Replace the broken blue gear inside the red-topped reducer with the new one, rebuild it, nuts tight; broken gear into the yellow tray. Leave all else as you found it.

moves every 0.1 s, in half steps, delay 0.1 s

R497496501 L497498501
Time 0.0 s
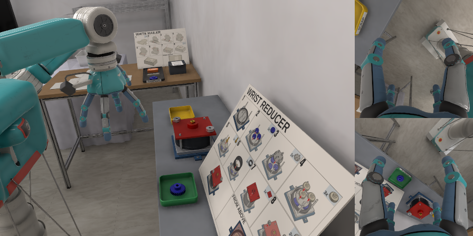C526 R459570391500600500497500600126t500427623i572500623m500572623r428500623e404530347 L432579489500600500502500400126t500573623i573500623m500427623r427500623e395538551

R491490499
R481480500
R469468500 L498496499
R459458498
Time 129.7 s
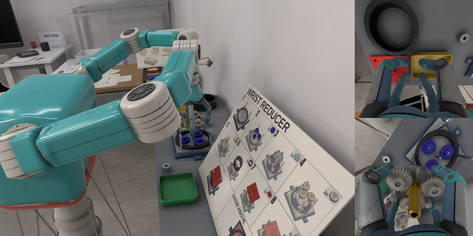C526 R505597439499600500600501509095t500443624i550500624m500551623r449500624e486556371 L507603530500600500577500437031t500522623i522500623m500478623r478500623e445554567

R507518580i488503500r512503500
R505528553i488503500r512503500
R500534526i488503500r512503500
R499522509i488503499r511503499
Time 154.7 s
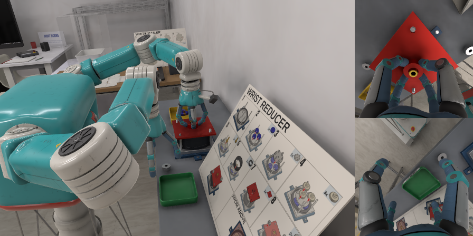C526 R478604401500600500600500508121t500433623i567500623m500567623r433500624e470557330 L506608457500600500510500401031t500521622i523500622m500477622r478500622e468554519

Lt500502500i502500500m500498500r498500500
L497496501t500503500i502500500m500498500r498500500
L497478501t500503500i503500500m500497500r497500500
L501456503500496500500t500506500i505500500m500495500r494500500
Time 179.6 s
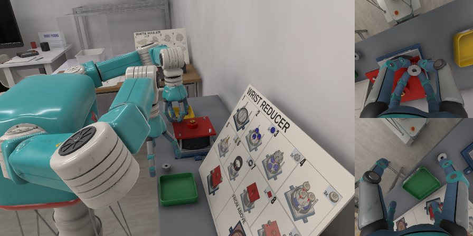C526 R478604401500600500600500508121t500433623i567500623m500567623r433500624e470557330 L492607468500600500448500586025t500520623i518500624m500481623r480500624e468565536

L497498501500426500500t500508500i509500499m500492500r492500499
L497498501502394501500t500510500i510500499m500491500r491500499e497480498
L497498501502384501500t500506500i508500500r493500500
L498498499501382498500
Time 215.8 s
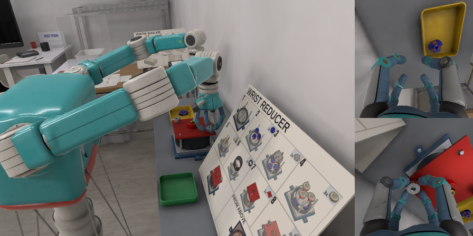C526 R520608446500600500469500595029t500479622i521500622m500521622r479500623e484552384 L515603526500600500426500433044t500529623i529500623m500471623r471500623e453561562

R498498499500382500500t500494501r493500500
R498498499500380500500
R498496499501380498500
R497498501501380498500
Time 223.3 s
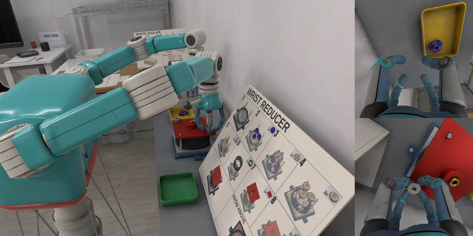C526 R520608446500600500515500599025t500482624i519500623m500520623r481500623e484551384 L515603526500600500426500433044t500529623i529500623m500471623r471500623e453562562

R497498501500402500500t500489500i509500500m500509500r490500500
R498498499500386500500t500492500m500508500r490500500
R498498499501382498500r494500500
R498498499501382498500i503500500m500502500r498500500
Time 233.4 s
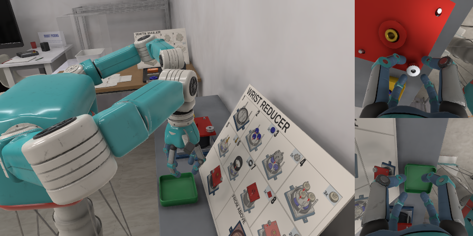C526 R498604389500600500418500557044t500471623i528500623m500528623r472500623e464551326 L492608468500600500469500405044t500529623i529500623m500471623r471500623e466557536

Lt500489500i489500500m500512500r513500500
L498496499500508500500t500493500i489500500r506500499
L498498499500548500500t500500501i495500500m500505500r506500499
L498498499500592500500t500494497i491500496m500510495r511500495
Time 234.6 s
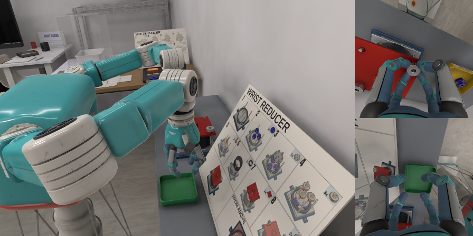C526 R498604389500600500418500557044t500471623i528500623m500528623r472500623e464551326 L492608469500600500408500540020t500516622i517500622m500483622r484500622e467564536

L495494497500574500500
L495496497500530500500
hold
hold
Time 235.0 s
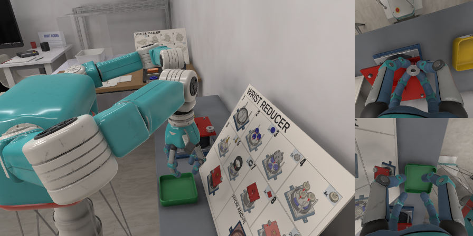C526 R498604389500600500418500557044t500471623i528500623m500528623r472500623e464551326 L492608469500600501440500580020t500516622i518500622m500483623r485500622e468566536

Lt500477485i466500475m500535474r533500475
Lt500492496i486500494m500514494r513500494
Lt500501500i501500500m500499500r499500500
L497492498t500502500i502500500m500498500r499500500
L496474500499500502500t500503500i503500500m500497500r498500500
L496454502500492500500t500503500i504500500m500497499r498500499
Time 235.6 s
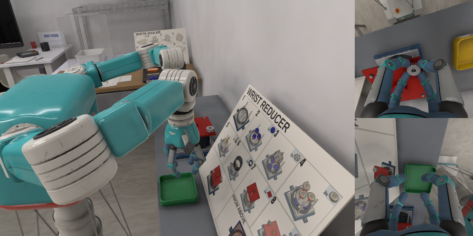C526 R498604389500600500418500557044t500471623i528500623m500528623r472500623e464551326 L492607469500600500442500581025t500519622i520500623m500480623r481500623e468565536

L493444519500464500500t500513500i512500500m500487499r487500499
L490448536500434500500t500516501i516500500m500483500r482500500
L485460547500414500500t500514501e476462539
L484470549500404500500
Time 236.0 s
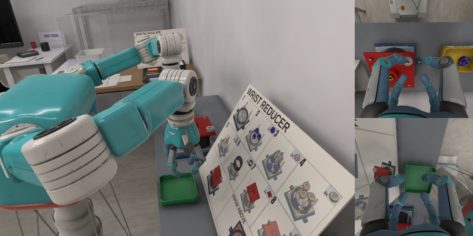C526 R498604389500600500418500557044t500471623i528500623m500528623r472500623e464551326 L491596474500600500418500557050t500532623i531500623m500468623r469500623e465560539

L483476551500400500500
L483478551500400500500m500499500
L483478551500402500500
L483478551502402501500
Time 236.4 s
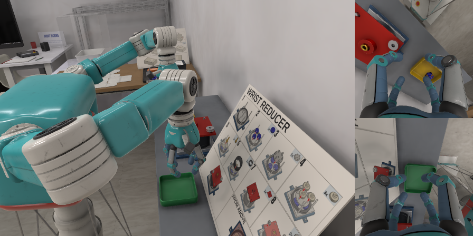C526 R498604389500600500418500557044t500471623i528500623m500528623r472500623e464551326 L487591486500600500403500477060t500537623i537500623m500463623r463500623e457552551

L484478549502404501500e464476539
L485480547500408500500e462472535
L487482537500426500500
L491486525500448500500
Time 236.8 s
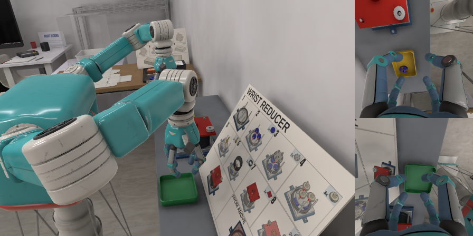C526 R498604389500600500418500557044t500471623i528500623m500528623r472500623e464551326 L484588495500600500433500426060t500537623i537500623m500463623r463500623e451548557

L494492513500474500500
L497496505500492500500
hold
hold
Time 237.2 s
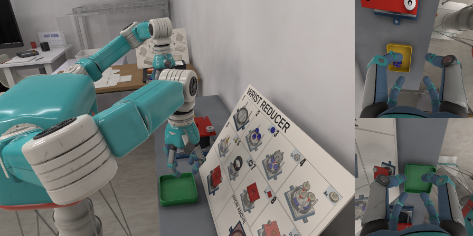C526 R498604389500600500418500557044t500471623i528500623m500528623r472500623e464551326 L483587498500600500447500415060t500537623i537500623m500463623r463500623e448547560

hold
hold
hold
hold
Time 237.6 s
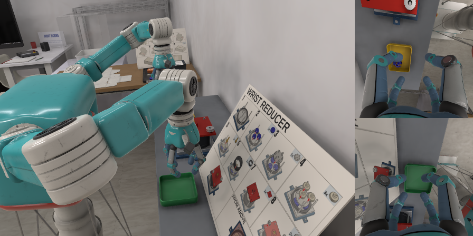C526 R498604389500600500418500557044t500471623i528500623m500528623r472500623e464551326 L483587498500600500447500415060t500537623i537500623m500463623r463500623e448547560

hold
hold
hold
hold
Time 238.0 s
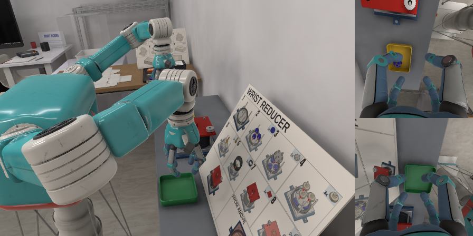C526 R498604389500600500418500557044t500471623i528500623m500528623r472500623e464551326 L483587498500600500447500415060t500537623i537500623m500463623r463500623e448547560

done
